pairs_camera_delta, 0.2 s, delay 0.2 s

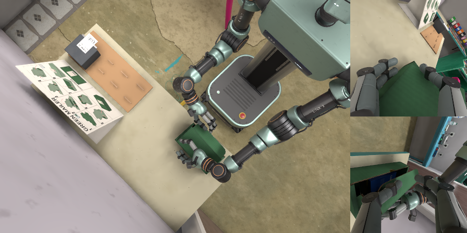R 148 52 1338, 48 78 39, 59 4 -81, 26, tips 0 -22 146, 12 20 146, -12 21 147. L 29 143 1390, -69 -40 60, 12 -89 -45, 45, tips 0 32 146, 12 -31 147, -12 -30 147. Base. Camera 2337, 0 -13 -99

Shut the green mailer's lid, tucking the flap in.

R: position x=-1 y=+2 z=+3 rotation rx=+0.0 ry=+0.0 rz=-0.5 grip=+1 thumb thumb_x=+0 thumb_y=+0 thumb_z=+0 index index_x=+0 index_y=+0 index_z=+0 middle middle_x=+0 middle_y=+0 middle_z=+0 | L: position x=+3 y=-2 z=+1 rotation rx=+0.0 ry=+0.0 rz=-0.5 grip=+1 thumb thumb_x=+0 thumb_y=+0 thumb_z=+0 index index_x=+0 index_y=+0 index_z=+0 middle middle_x=+0 middle_y=+0 middle_z=+0 | base forward=+0 left=+0 turn_left=+0.0
